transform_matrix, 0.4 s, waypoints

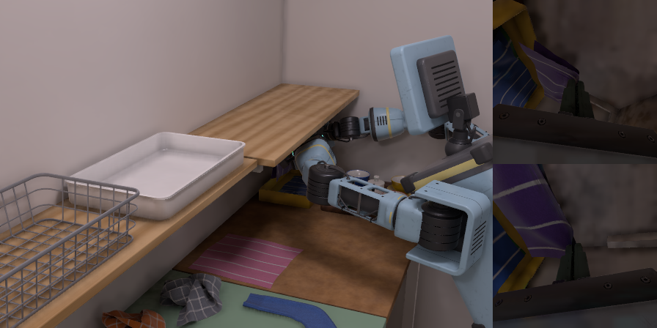R 845 -279 174, 93 8 -35, 35 2 94, 2. L 790 -92 173, 88 -35 -33, 35 0 94, 2. Base. Camera -424 1554 842, 61 -72 -33, -77 -64 0
right matrix: -0.087 0.348 0.933 0.845 0.996 0.024 0.084 -0.279 0.007 0.937 -0.349 0.174; gripper: 0.002
left matrix: 0.330 0.351 0.876 0.790 0.936 -0.001 -0.352 -0.092 -0.123 0.937 -0.328 0.173; gripper: 0.002
base: 0.000 0.000 0.000

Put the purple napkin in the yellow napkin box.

right matrix: -0.082 0.344 0.935 0.849 0.997 0.023 0.079 -0.285 0.006 0.939 -0.345 0.176; gripper: 0.003
left matrix: 0.330 0.347 0.878 0.794 0.936 0.000 -0.352 -0.097 -0.122 0.938 -0.325 0.174; gripper: 0.003
